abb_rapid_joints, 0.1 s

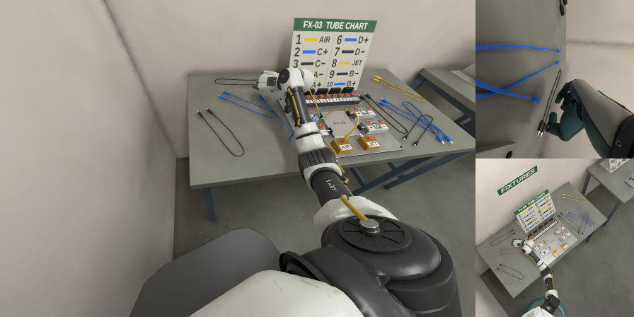R joints 47 37 76 55 -59 -89, 696 -491 47, 68 -41 -61, 51 86 0, 11, tips 17 29 106, 17 66 108, 7 44 74, -10 40 66, -21 39 59. Torso joints 208. Base. Head -27 48. Camera 143 -40 486, 46 -30 -84, -45 -89 7
MoveAbsJ [46.8,37.3,75.5,55.2,-58.6,-89.0], vmax, fine, tool0;
g_MoveTo 10.7;
Set_thumb [17.5,29.0,106.2];
Set_index [17.4,65.7,107.6];
Set_middle [6.6,43.6,73.7];
Set_ring [-9.9,40.5,66.1];
Set_little [-21.3,39.1,59.3];
Set_torso [207.6];
Set_base [0.0,0.0,0.0];
Set_head [-26.9,48.0];

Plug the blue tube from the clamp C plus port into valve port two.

MoveAbsJ [43.5,38.9,76.1,61.9,-58.0,-94.4], vmax, fine, tool0;
g_MoveTo 10.8;
Set_thumb [17.1,28.4,106.5];
Set_index [17.1,65.4,107.5];
Set_middle [6.6,43.5,73.3];
Set_ring [-10.0,40.5,66.2];
Set_little [-21.1,39.2,59.0];
Set_base [0.1,0.1,0.0];
